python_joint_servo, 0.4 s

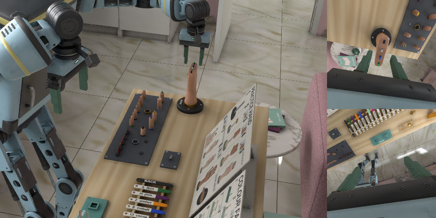R joints 125 59 -78 106 -70 115 -128, 401 -321 430, 0 0 -100, 0 -100 0, 110. L joints 86 60 -66 95 82 -98 -46, 485 388 208, 0 0 -100, -98 -19 0, 46. Torso joints 489. Base. Camera 1004 -1190 1100, -31 77 -56, 92 39 3
right.servo_j([2.180, 1.026, -1.361, 1.842, -1.225, 2.006, -2.227])
right.gripper.move(0.110)
left.servo_j([1.503, 1.050, -1.159, 1.658, 1.428, -1.715, -0.810])
left.gripper.move(0.046)
torso.move(0.489)
base.move(0.000, 0.000, 0.000)

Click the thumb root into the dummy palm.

right.servo_j([2.185, 1.026, -1.359, 1.842, -1.223, 2.009, -2.226])
left.servo_j([1.528, 1.044, -1.182, 1.827, 1.463, -1.731, -0.638])
left.gripper.move(0.036)
torso.move(0.487)
